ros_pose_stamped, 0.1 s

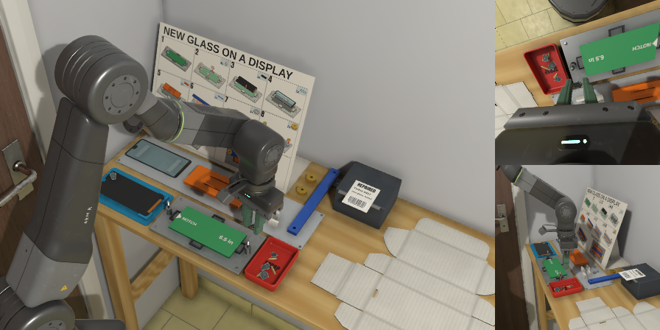R 337 -389 72, -2 3 -100, 68 74 1, 20. Camera -493 -339 1051, 72 -3 -69, -2 -100 2
pose: {position: {x: 0.3372, y: -0.3894, z: 0.0720}, orientation: {x: -0.364, y: -0.931, z: -0.011, w: 0.013}}
gripper: {position: 0.0202}

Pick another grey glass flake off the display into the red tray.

pose: {position: {x: 0.3165, y: -0.4343, z: 0.0605}, orientation: {x: -0.364, y: -0.931, z: -0.008, w: 0.013}}
gripper: {position: 0.0176}
